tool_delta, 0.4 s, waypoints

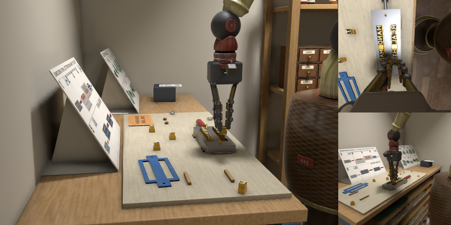R 156 270 1041, 0 100 0, 99 0 12, 14. Base. Camera 1197, 0 22 97, 100 1 0

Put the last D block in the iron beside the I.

R500502506501499500495 B500500500
